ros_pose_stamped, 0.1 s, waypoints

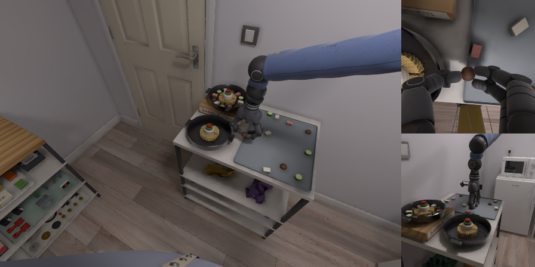R 769 9 65, -1 0 -100, -9 -100 0, 20, tips 0 -24 159, 15 20 161, -15 18 160. Camera 133 21 741, 63 22 -75, 32 -95 0
pose: {position: {x: 0.7689, y: 0.0087, z: 0.0648}, orientation: {x: 0.999, y: -0.046, z: -0.004, w: 0.002}}
gripper: {position: 0.0203}
thumb: {thumb_x: 0.0000, thumb_y: -0.0237, thumb_z: 0.1586}
index: {index_x: 0.0152, index_y: 0.0197, index_z: 0.1607}
middle: {middle_x: -0.0152, middle_y: 0.0185, middle_z: 0.1602}

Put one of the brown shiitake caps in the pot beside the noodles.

pose: {position: {x: 0.8026, y: 0.0878, z: 0.0727}, orientation: {x: 0.997, y: -0.073, z: 0.001, w: 0.000}}
gripper: {position: 0.0056}
thumb: {thumb_x: 0.0000, thumb_y: -0.0212, thumb_z: 0.1576}
index: {index_x: 0.0152, index_y: 0.0158, index_z: 0.1587}
middle: {middle_x: -0.0152, middle_y: 0.0183, middle_z: 0.1594}
